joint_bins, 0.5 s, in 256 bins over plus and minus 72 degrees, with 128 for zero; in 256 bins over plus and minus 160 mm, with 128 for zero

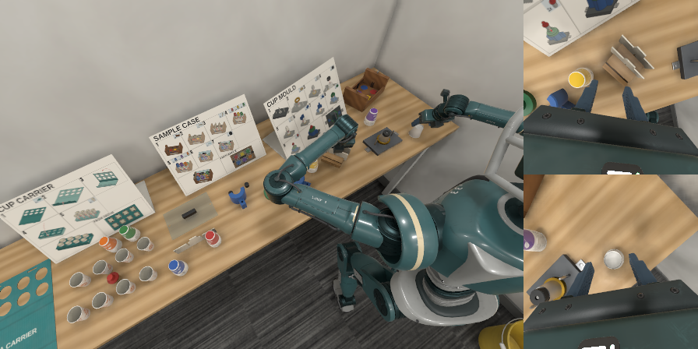R joints 77 40 -84 92 -122 75 60, 584 -200 82, 42 -5 -91, -10 -100 1, 63. L joints 78 59 -77 117 -107 85 50, 461 243 135, 27 -2 -96, -10 -99 -1, 45. Torso joints 365. Base. Camera -109 512 936, 52 3 -85, -8 -99 -8

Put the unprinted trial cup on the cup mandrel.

128 128 128 128 128 128 128 147 115 170 129 142 120 102 122 105 128 128 128 128
